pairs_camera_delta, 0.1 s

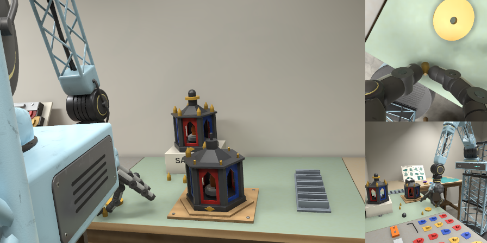R -212 228 945, 10 97 21, 95 -16 27, 7, tips 0 -17 176, 30 124 158, 0 13 178, -30 124 157. Camera 423, -8 -98 -20

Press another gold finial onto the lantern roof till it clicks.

position x=+0 y=-13 z=-3 rotation rx=+0.0 ry=+0.2 rz=+0.0 grip=-7 thumb thumb_x=+0 thumb_y=+7 thumb_z=-2 index index_x=+0 index_y=-8 index_z=+6 middle middle_x=+0 middle_y=-11 middle_z=-5 ring ring_x=+0 ring_y=-8 ring_z=+6
